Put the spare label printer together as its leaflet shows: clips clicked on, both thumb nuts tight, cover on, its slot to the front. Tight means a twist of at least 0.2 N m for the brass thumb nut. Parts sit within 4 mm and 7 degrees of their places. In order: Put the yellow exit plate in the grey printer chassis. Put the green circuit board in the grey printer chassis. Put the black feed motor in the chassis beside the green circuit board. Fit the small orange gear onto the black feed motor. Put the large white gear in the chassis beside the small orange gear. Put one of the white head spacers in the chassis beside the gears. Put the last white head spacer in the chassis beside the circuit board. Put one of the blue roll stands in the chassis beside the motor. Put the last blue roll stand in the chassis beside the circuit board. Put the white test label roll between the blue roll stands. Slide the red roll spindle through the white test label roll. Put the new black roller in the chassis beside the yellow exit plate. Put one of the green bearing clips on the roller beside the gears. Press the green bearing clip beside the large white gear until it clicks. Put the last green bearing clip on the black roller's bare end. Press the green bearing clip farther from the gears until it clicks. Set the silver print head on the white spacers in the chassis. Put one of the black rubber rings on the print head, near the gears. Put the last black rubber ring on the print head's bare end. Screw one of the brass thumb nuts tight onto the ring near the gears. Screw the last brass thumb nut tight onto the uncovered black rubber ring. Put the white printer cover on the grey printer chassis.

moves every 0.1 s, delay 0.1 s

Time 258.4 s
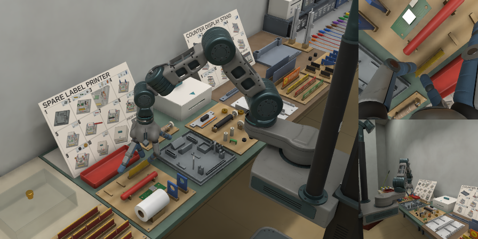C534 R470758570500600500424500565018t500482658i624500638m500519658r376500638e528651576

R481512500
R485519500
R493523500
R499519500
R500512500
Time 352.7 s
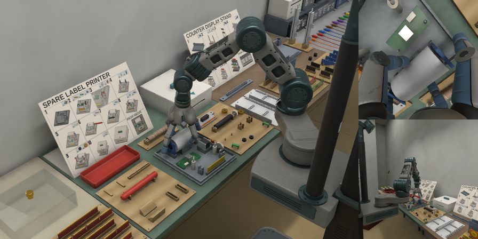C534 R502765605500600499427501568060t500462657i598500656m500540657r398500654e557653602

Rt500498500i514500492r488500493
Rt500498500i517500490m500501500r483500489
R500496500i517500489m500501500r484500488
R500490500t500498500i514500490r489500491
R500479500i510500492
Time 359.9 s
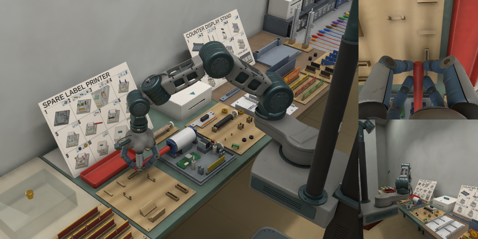C534 R465763565500600500496500600030t500476657i525500657m500525657r475500657e528665579

Re499501499
hold
hold
hold
R500500501
R501499502501501500500
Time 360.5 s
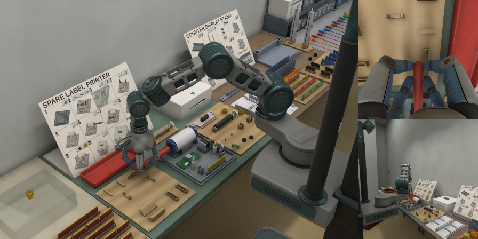C534 R465764565500600500496500600030t500476657i525500657m500525657r475500657e528666579

R502499503
R503499503
R503500504
R504500505
R504500505t500518491m501472484
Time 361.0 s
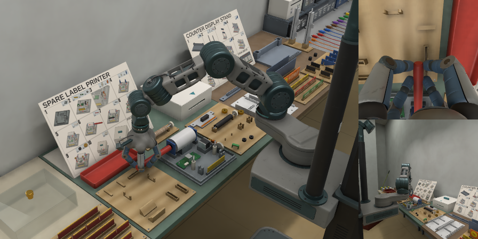C534 R466764567500600501497499600030t500476657i525500657m500525657r475500657e528665580

R504500504m501472484
R504500504m501472484
R504499504m501472484
R504499504m502472484
R504500504m502472484
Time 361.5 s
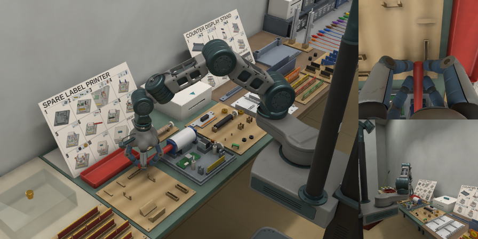C534 R468764569500600501497499600030t500476657i525500657m500525657r475500657e530664581

R504500504m502472484
R503500504m502472484
Ri471500483m502472484
Rm502472484
Rm502472484
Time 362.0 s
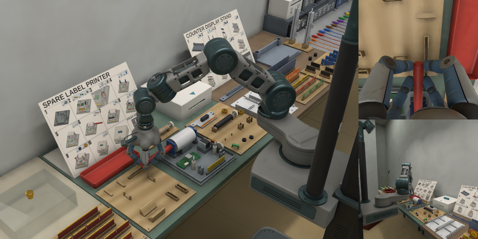C534 R470764571500600501497499600030t500476657i525500657m500525657r475500657e531663583

Rm502472484
R502499502m502472484
R504499504m502472484
R508500508m502472484
R512500513m502472484
R515499516m502472484
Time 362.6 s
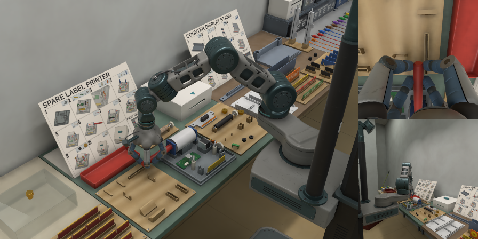C534 R471764572500600501497499600030t500476657i525500657m500525657r475500657e533662584

R516499516m502472484
R515500516m502472483
R515500517m502472483
R516500517m502472484
R516499517m502472484
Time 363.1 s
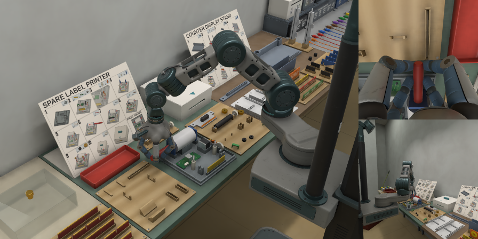C534 R479764581500600501497499600030t500476657i525500657m500525657r475500657e539659589

R513500513m502472484
R508500509m502472484
R504500505500500499500m502472484
R502500502m503472484
Ri471499483m503472484
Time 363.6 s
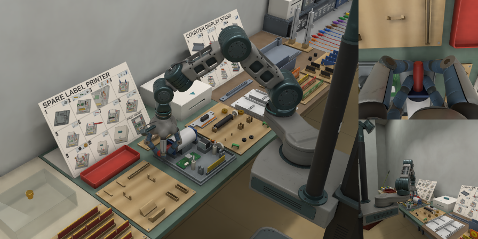C534 R485764587500600500497500600030t500476657i525500657m500525657r475500657e543657592

Ri471499483m503472484
Rt500517492i472499484m503473485r525499486
Rt500508497i486500494m501487494r513500495
Rt500499500i501500500m500501500r499500500
Rt500498500i502500500m500502500r498500500
Rt500496500i504500500m500504500r496500500
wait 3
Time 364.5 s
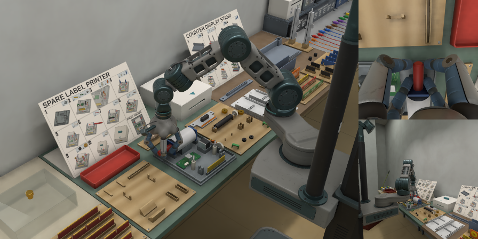C534 R485764587500600500497500600040t500471657i530500657m500530657r471500657e543657592

Rt500498500i501500500r499500500
R497500497m500501500r498500500
R492500492i501500500
R485500483t500499500
R478500475
R481499471
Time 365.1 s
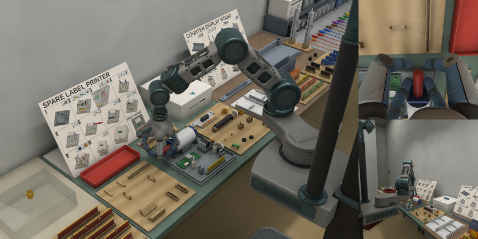C534 R481764582500600500497500600043t500469657i531500657m500531657r469500657e540658590

R492500472500500501500e494505486
R502499480e501502491
R506499490
R506500499
R506501504
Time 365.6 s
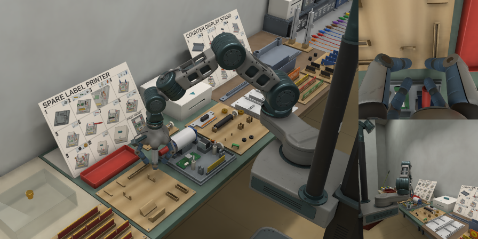C534 R478764572500600501497499600044t500469657i531500657m500531657r469500657e537659584

R506500506
R505499506
R504499504
R503500502
hold
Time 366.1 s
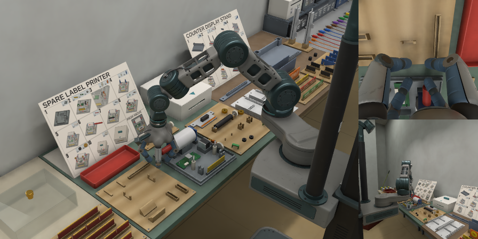C534 R481764574499600500497500600043t500469657i531500657m500531657r469500657e540658586

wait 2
R501500501
R502500503
R503500505
R504500505
R504500504
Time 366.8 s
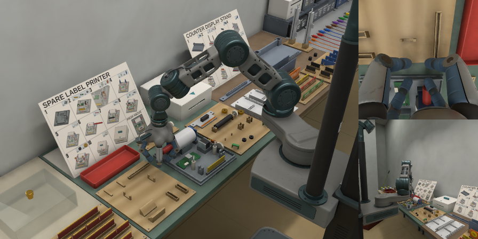C534 R482764575500600500497500600043t500469657i531500657m500531657r469500657e540658586

R504500504m500501501
R504500504
R504500504
R504500504
R504501504
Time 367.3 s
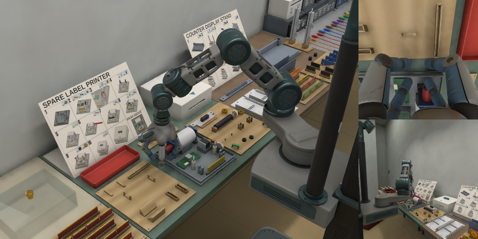C534 R484764577500600500497500600044t500469657i531500657m500532658r469500657e542657588

R504501504
R504500504
R503500504
R502500502
hold
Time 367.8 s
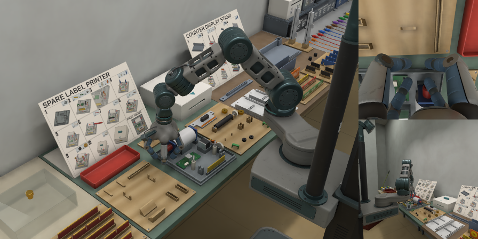C534 R486764579499600500497500600044t500469657i531500657m500532658r469500657e543656589

hold
hold
R498499498
R497496497
R498487498
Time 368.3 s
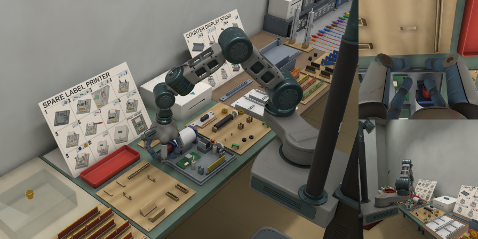C534 R485764579500600500497500600044t500469657i531500657m500532658r469500657e543656589

R501478502
R512470514499500499500
R524468528498499497500
R535476541497499496500
R541488547496499496500
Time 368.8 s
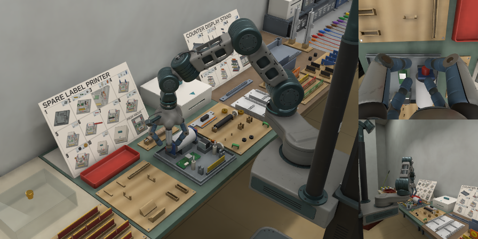C534 R492751586501600499496502600044t500469657i531500657m500532658r469500657e551650592

R543496549496500495500
R543499549496500495500e528497525
R542500548496499495500e526500524
R543500549496499494500e524501523
R543500549496499494500
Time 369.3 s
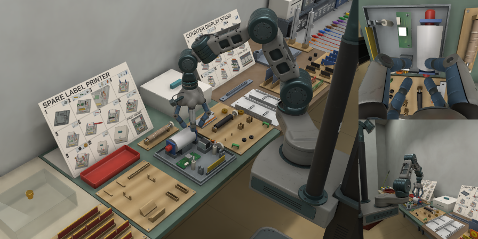C534 R515749612509599491495509599044t500469657i531500657m500532658r469500657e567646606

R542501549496500495500
R542501549496500495500
R542503548496499495500
R540511546497499496500
R536519541498500497500
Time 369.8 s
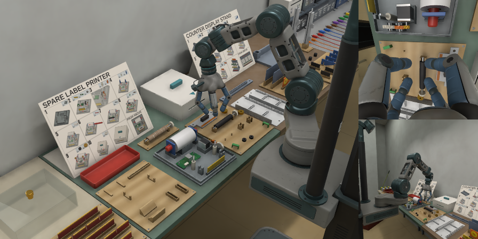C534 R537750637518597484495517598044t500469657i531500657m500532658r469500657e578647617

R524523527499500497500
R511522513
R503514504
R500505501500500500500
R500500499
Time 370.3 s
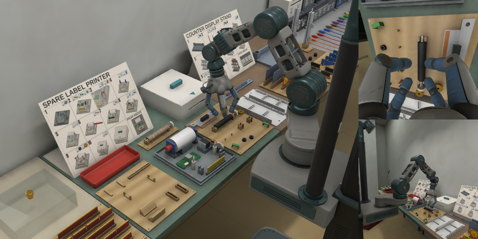C534 R546760647521596482495520598044t500469657i531500657m500532658r469500657e578652625

hold
R499501499500500499500t500499500i501500500m500501500r499500500
R499504500497500496500
R499510501494500493500
R498519501493500492500
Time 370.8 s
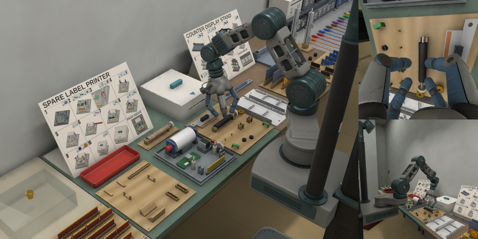C534 R546761647524595479496523597046t500468657i532500657m500532658r468500657e576653626

R498526500493500492500e477528517
R499521500496500495500
R500512500
R500504500
hold
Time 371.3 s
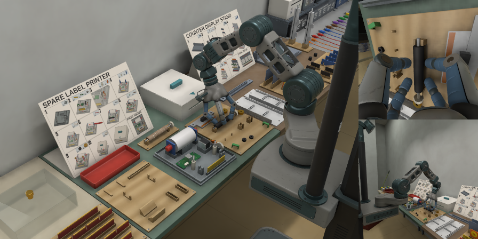C534 R546770647533590471499531595046t500468657i532500657m500533658r468500657e567663633

hold
hold
R500500500t500506500i494500500m500493500r506500500
Rt500512500i488500500m500487500r512500500
Rt500512500i488500500m500487500r512500500
Rt500503500i497500500m500498499r503500500
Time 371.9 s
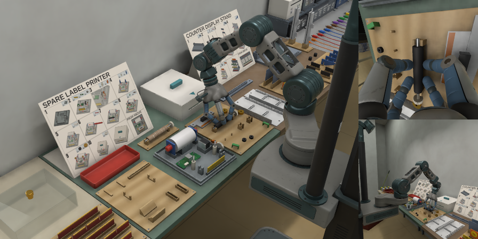C534 R546770647533590471498531595032t500475658i526500658m500526659r474500658e567663633

Rt500504496i492500495m500491494r508500495
Rt500510493i484500490m500482489r516500490
Rt500514492i479500488m500478488r521500488
R500497500t500512494i481500490m500480490
R500493500
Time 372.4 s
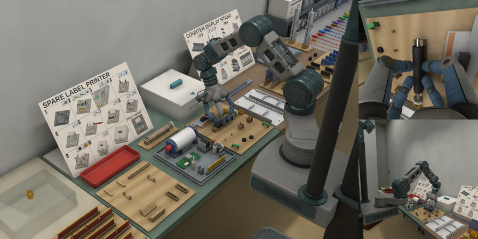C534 R546770647533590471498531595028t500477656i523500656m500523656r476500656e567663633

R500483498
R499474494
R495464480
R490461464
R487469450
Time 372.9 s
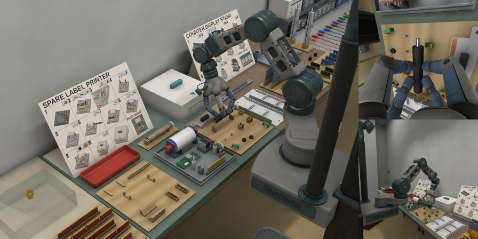C534 R544757641532590472498530595028t500477656i523500656m500523656r476500656e570657629

R486481442499501499500
R485491439
R484496438499502500500
R484499437e490493478
R485500437e488497479
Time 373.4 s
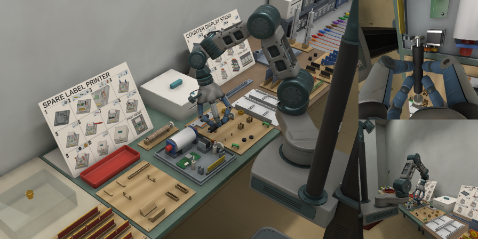C534 R537750611532590472500530595028t500477656i523500656m500523656r476500656e570647615

R485505437499501500500e483500479
R485511440
R489522454499501500500
R493529470
R496524486
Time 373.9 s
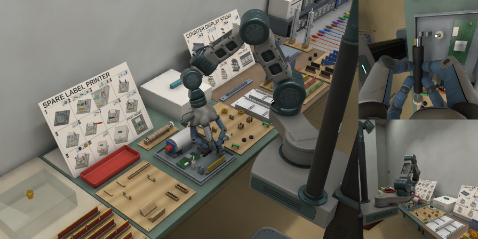C534 R530757583532590471501530595028t500477656i523500656m500523656r476500656e560647604

R499513495
R500505499
hold
hold
hold
R501500501
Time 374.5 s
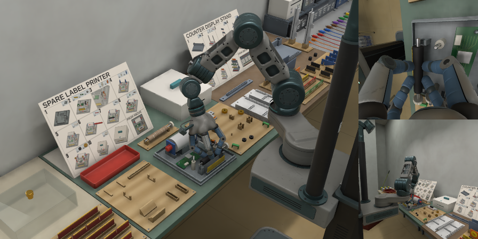C534 R529762580532590471501531595028t500477656i523500656m500523656r476500656e555650602

R501501501
R501503502
R501504501
R500505501
R500505500
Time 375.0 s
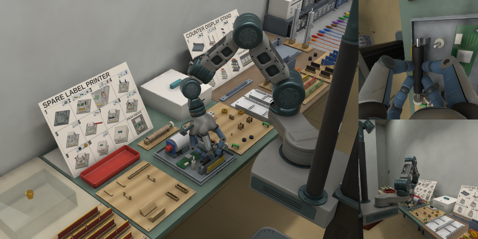C534 R530763581532590471501531595028t500477656i523500656m500523656r476500656e555650603

R500504500
R500504500
R500505500
R500505500
R500504500
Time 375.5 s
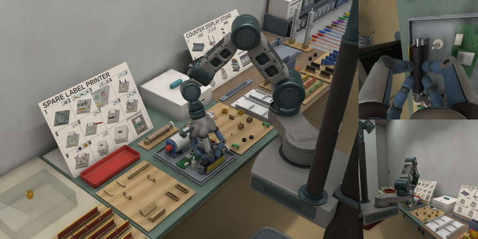C534 R529766581532590470501531595028t500477656i523500656m500523656r476500656e553651603

R500504500
R500504500
R500503500t500510496i482499491m499482491r519499491
Ri482499491m499482491r519499491
R500500500i482499491m499482491r519499491
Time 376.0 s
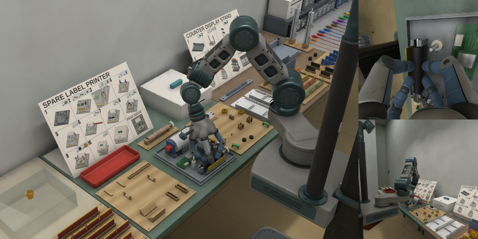C534 R529768581532590471501531595028t500476656i523500656m500523656r476500656e552652603

Ri482499491m499482491r519499490
Ri482499491m499482491r519499490
Ri482499491m499482491r519499490
Ri482499491m499482491r519499490
Ri482499491m499482491r519499490
Rt500505498i491499496m499491496r510499496
Rt500499500i499500500m500499500r499500500
Rt500498500i502500500m500502500r498500500
Rt500497500i503500500m500503500r497500500
hold
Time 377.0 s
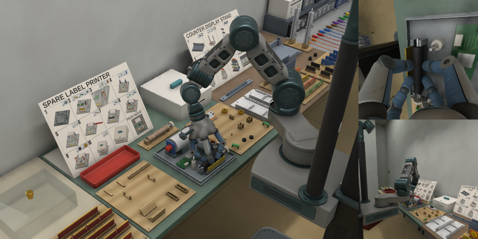C534 R529768581532590471501531595031t500475656i524500657m500524657r474500657e552652603

hold
R500498501
R498494502
R498487503500498501500
R499481502499495503500t500499500i502500500m500503500r498500500
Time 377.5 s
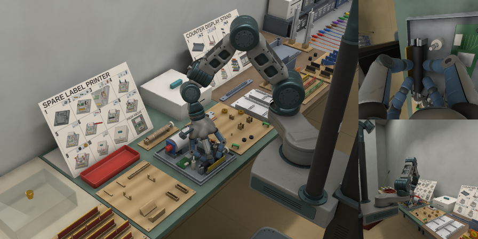C534 R529767581532590471501531595035t500473656i527500656m500527657r473500656e552652603

R503476503498485508500t500498501i503500501r498500501
R509473507496471514500t500498501i503500501m500503501r498500501
R514475511496461518500t500498501r498500501
R518482514497457519500
R519489516498456518500i501500500
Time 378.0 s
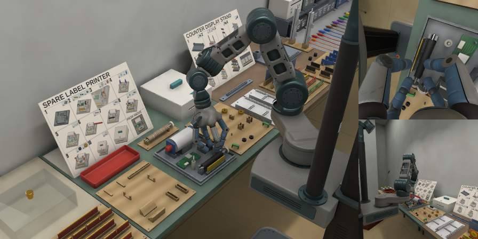C534 R533754585522595478452530583041t500470657i529500657m500530657r470500657e573642601

R519493517500455517500
R519495517502454516500
R519497516503454515500
R521500517505454513500
R522502519507453512500e541498496
